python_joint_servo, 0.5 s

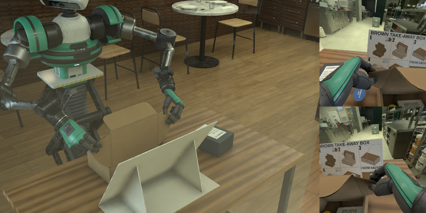R joints 38 43 -24 86 61 -50 42, 639 -243 193, 19 64 -75, 96 -27 1, 0, tips 14 41 124, 23 52 124, 5 54 126, -10 41 57, -21 40 52. L joints 77 45 -87 91 45 -35 98, 637 86 182, 20 -64 -75, -95 -30 0, 0, tips 15 -41 124, 23 -52 124, 7 -55 125, -9 -40 58, -21 -39 53. Torso joints 281. Base. Camera 1618 -772 888, -69 57 -44, 64 77 0
right.servo_j([0.670, 0.745, -0.417, 1.499, 1.063, -0.881, 0.729])
right.gripper.move(0.000)
right.move_thumb(0.014, 0.041, 0.124)
right.move_index(0.023, 0.052, 0.124)
right.move_middle(0.005, 0.054, 0.126)
right.move_ring(-0.010, 0.041, 0.057)
right.move_little(-0.021, 0.040, 0.052)
left.servo_j([1.351, 0.780, -1.513, 1.585, 0.779, -0.603, 1.710])
left.gripper.move(0.000)
left.move_thumb(0.015, -0.041, 0.124)
left.move_index(0.023, -0.052, 0.124)
left.move_middle(0.007, -0.055, 0.125)
left.move_ring(-0.009, -0.040, 0.058)
left.move_little(-0.021, -0.039, 0.053)
torso.move(0.281)
base.move(0.000, 0.000, 0.000)

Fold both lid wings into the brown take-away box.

right.servo_j([0.532, 0.726, -0.378, 1.751, 0.555, -0.977, 1.323])
right.move_thumb(0.018, 0.066, 0.111)
right.move_index(0.021, 0.042, 0.120)
right.move_middle(0.005, 0.040, 0.117)
right.move_little(-0.022, 0.042, 0.051)
left.servo_j([1.264, 0.734, -1.432, 1.744, 0.411, -1.011, 2.191])
left.move_thumb(0.019, -0.066, 0.112)
left.move_index(0.021, -0.041, 0.119)
left.move_middle(0.005, -0.041, 0.118)
left.move_ring(-0.010, -0.042, 0.056)
left.move_little(-0.021, -0.040, 0.052)
torso.move(0.280)
